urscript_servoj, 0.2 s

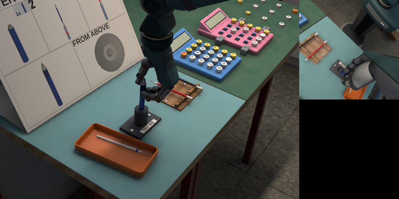R joints -15 18 100 63 -168, 549 105 118, 60 2 -80, -80 -3 -60, 12, tips 16 33 124, 22 60 126, 4 59 126. Torso joints 489. Camera 70 752 735, 45 -63 -63, -79 -61 5
servoj([-0.2548, 0.3128, 1.7397, 1.0940, -2.9248])
rq_move(223)
set_thumb([0.016, 0.033, 0.124])
set_index([0.022, 0.060, 0.126])
set_middle([0.004, 0.059, 0.126])
set_torso([0.489])

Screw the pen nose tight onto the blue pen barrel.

servoj([-0.2709, 0.3303, 1.7162, 1.0928, -2.6346])
rq_move(254)
set_thumb([0.016, 0.043, 0.121])
set_index([0.021, 0.053, 0.123])
set_middle([0.005, 0.056, 0.124])
